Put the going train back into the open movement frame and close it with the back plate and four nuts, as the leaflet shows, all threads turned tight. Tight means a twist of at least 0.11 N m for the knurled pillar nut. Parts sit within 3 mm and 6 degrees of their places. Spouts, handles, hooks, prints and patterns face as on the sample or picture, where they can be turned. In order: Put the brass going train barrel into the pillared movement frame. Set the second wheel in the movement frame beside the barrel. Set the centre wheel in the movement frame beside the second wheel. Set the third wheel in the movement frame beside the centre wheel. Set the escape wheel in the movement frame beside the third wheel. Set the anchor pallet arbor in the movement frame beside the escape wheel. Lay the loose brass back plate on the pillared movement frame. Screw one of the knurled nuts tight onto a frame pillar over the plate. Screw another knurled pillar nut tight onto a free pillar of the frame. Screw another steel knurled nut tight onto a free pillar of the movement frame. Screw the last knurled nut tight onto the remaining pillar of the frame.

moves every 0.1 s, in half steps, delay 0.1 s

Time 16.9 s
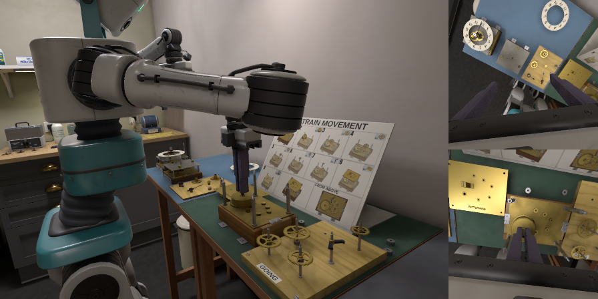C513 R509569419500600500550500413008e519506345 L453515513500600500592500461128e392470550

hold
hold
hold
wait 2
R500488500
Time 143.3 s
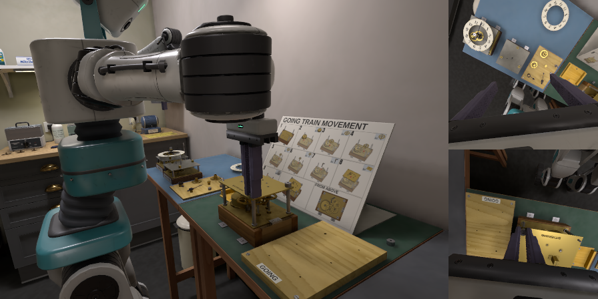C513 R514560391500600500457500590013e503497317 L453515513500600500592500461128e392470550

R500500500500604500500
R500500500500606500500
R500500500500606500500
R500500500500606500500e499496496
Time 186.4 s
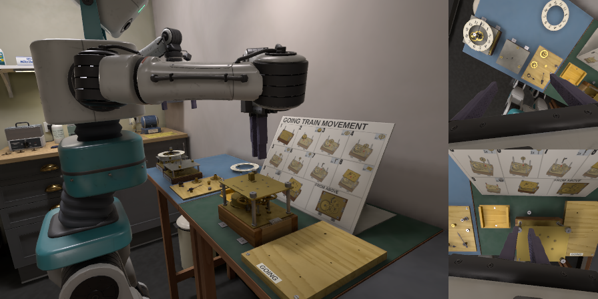C513 R523549434500600500545500411024e524498361 L453515513500600500592500461128e392470550

R506500499500412498500e501492494
R505500497500412500500
R507500496500412500500
R508498498500412500500
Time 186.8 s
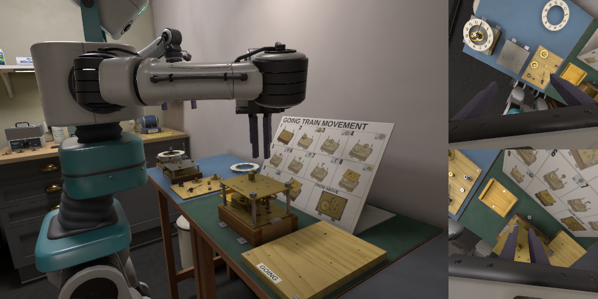C513 R525549434500600500591500459024e524498360 L453515513500600500592500461128e392471550

R508502498500412500500
R508500498500412500500
R507500496500412500500e500490498
R505500497500412500500
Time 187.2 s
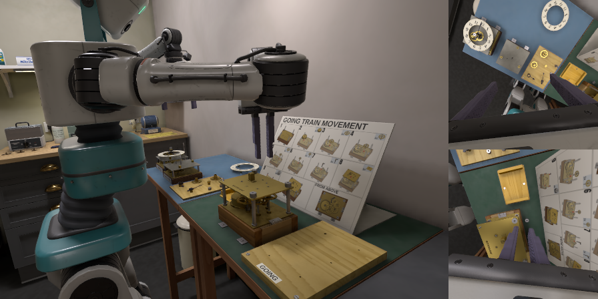C513 R527549433500600500597500525024e524498360 L453515513500600500592500461128e392471550

R506500499500412500500
R508502498500412500500
R508500498502412500500
R507502496502412500500
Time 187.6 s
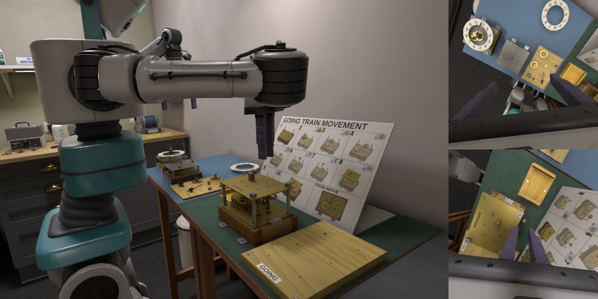C513 R528549433499600500560501580024e524497360 L453515513500600500592500461128e392470550

R507504496500412498500
R508510498500412498500
R506520499500414500500e499502496
R507538496500416500500e498506490
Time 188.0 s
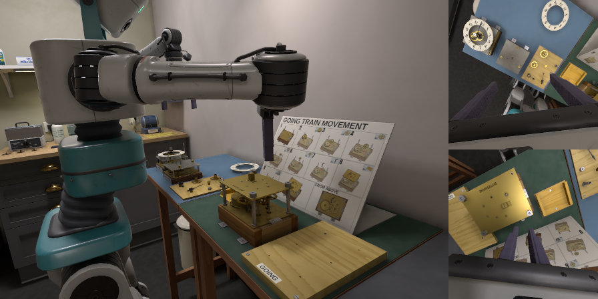C513 R530551432500600500497500600024e524498359 L453515513500600500592500461128e392470550

R508556498502424500500
R504582499500450500500
R502598500500476500500
R500596502
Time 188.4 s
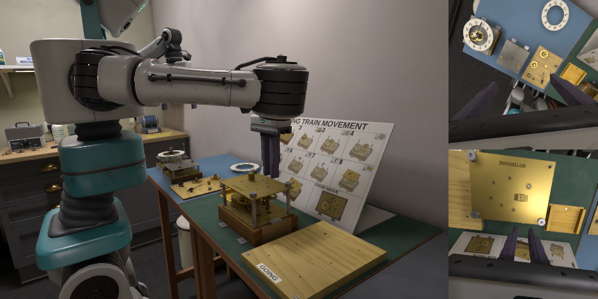C513 R531566432500600500452500588024e523502357 L453515513500600500592500461128e392470550

R500586500
R498562500
R498536500
R500516500
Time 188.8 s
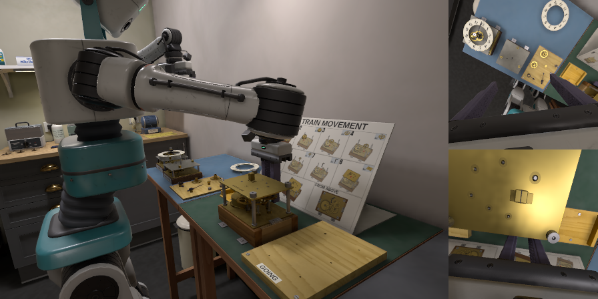C513 R531582432500600500450500587024e522510357 L453515513500600500592500461128e392470550

hold
hold
hold
R500504502
R502512502
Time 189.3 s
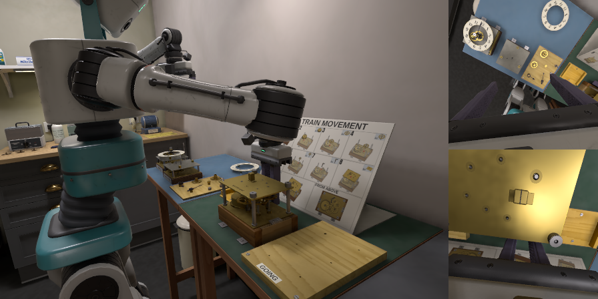C513 R531584432500600500451500587024e521511357 L453515513500600500592500461128e392470550

R500522500500498500500
R500528500
R500524500
R500514500
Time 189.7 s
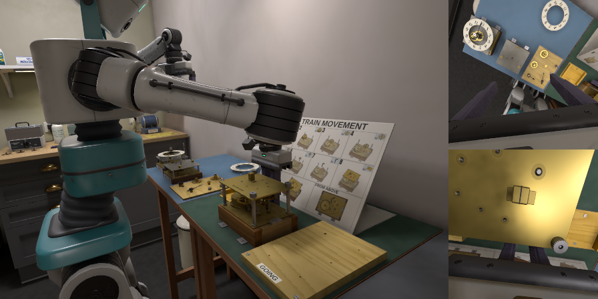C513 R531588432500600500450500587024e521513358 L453515513500600500592500461128e392470550

R500506500
hold
hold
R500500500500500500476
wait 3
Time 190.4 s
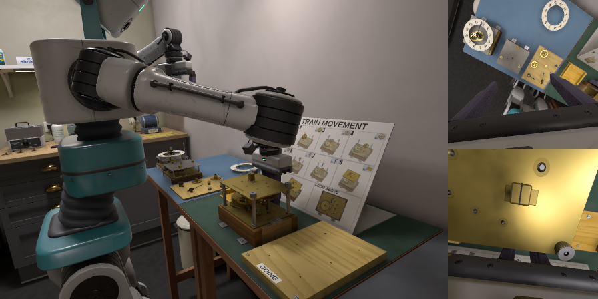C513 R531590432500600500450500587024e521514358 L453515513500600500592500461128e392470550

hold
hold
hold
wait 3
R500488500
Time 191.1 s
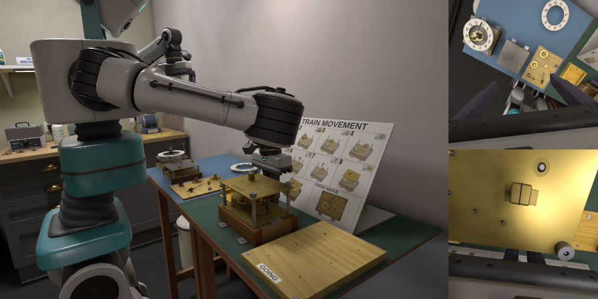C513 R531590432500600500450500587014e521514358 L453515513500600500592500461128e392470550

R500470500
R500446500
R500424500
R500406500
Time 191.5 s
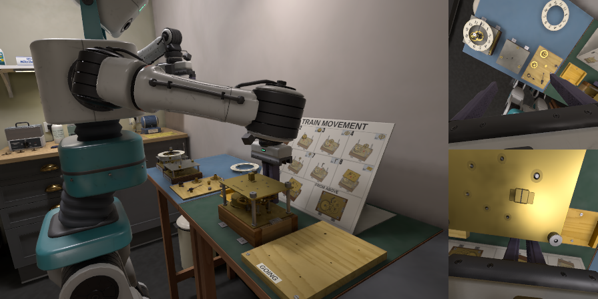C513 R531581432500600500450500587014e521511357 L453515513500600500592500461128e392470550

R500398500
R498398498498498500500
R491404498498492500500
R474426493500476502500
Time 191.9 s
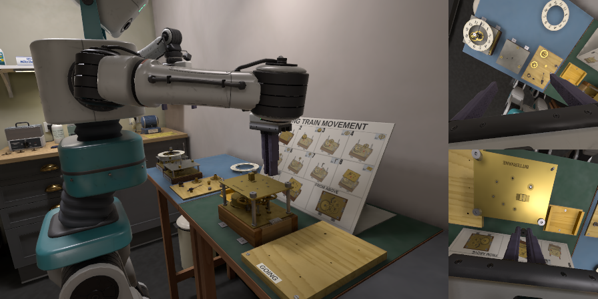C513 R530559432500600500449500586014e523503357 L453515513500600500592500461128e392470550

R457450488500456502500
R437474482500436500500
R420490477500422500500
R413498474498416500500
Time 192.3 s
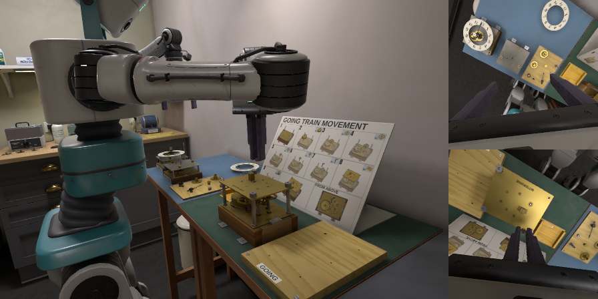C513 R519549429501600501420500560014e523498356 L453515513500600500592500461128e392470550

R415502474498414502500
R422506477498420502500e500500490
R431510479500432502500
R453514487500454502500
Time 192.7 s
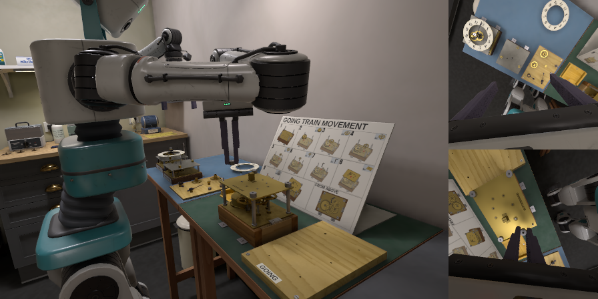C513 R499550423501600501400501495014e523499353 L453515513500600500592500461128e392470550

R476518494498478502500
R492514500
R498506500500498500500
hold
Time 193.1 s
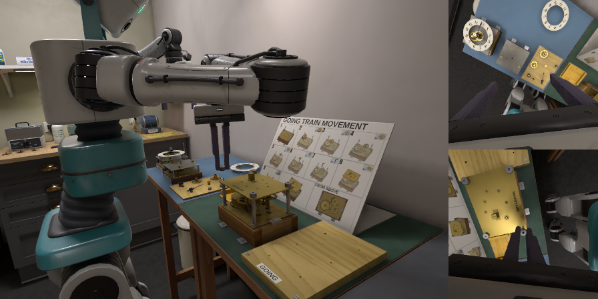C513 R496553422500600500401500485014e523500354 L453515513500600500592500461128e392470550

hold
R502510500
R502520500
R502524500
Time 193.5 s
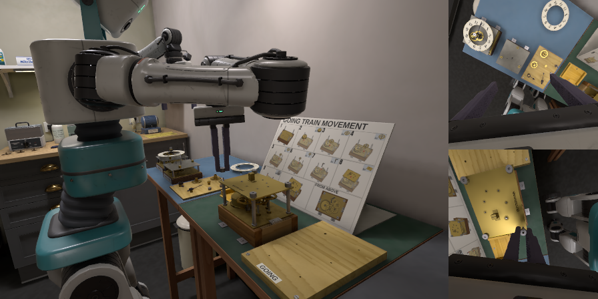C513 R496554422500600500401500484014e523501353 L453515513500600500592500461128e392470550

R500522500
R500516500
R500512500
R500510500
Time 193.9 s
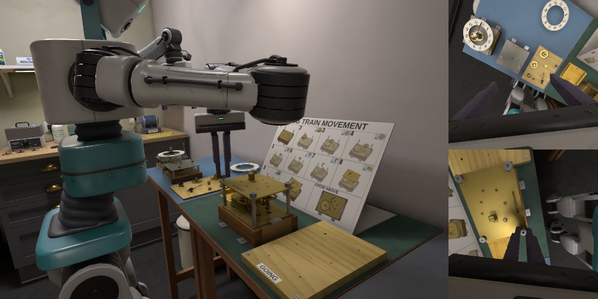C513 R496558422500600500401500485014e522503353 L453515513500600500592500461128e392470550

R500510500
hold
R502502500
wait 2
R502502500500546500500
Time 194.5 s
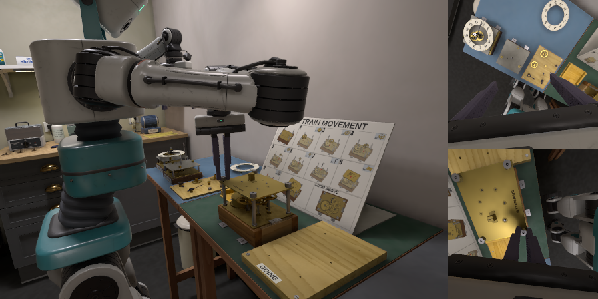C513 R496560422500600500401500485014e522504352 L453515513500600500592500461128e392470550

R502502500500592500500
R502502500500608500500
R502502500500608500500
R502502500500608500500
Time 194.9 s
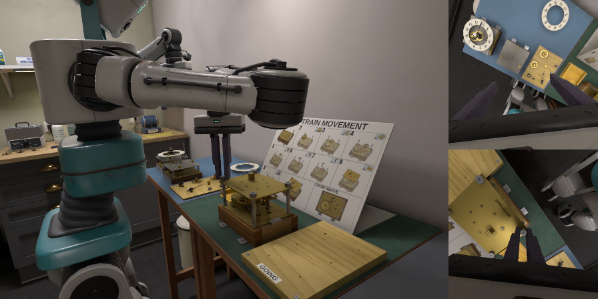C513 R496560422500600500408500538014e522505352 L453515513500600500592500461128e392470550

R502502500500610500500e500498500
R502502500500610500500
R500502500500610500500
R500502500500608500500
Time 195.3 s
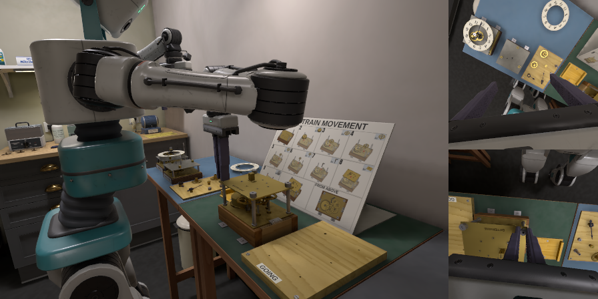C513 R496560422500600500465500594014e522505352 L453515513500600500592500461128e392470550

R500502500500608502500
R500502500500610502500
R500502500500610500500
R500502500500608500500
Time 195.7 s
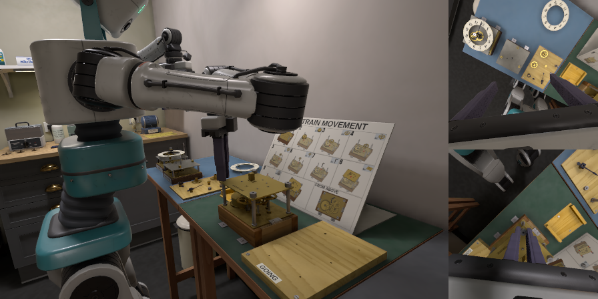C513 R496560422500600501546500589014e522506352 L453515513500600500592500461128e392470550

R500502500500608502500e498500500
R500502500500610500500
R500502500500608500500
R502502500500608502500
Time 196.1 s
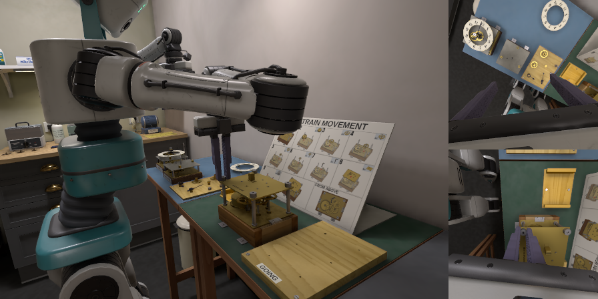C513 R496560422501600500596499526014e521507353 L453515513500600500592500461128e392470550

R502502500500608502500
R502502500500608500500
R502502500500608500500e500500500
R502502500500608502500
